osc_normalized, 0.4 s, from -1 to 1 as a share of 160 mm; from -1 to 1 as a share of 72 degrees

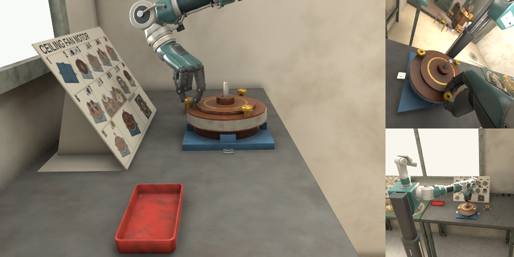R 517 -406 99, -1 0 -100, -84 54 1, 15, tips 13 30 124, 24 60 126, 5 61 125, -10 43 56, -22 42 51. Base. Camera 458 461 332, 6 -94 -34, -100 -5 -4

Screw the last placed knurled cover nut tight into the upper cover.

[-0.001, 0.007, 0.000, -0.002, 0.005, -0.063, 0.98, 0.000, 0.000, 0.000, 0.000, 0.000, 0.000, 0.000, 0.000, 0.000, 0.000, 0.000, 0.000, 0.000, 0.000, 0.000, 0.000, 0.000, 0.000]
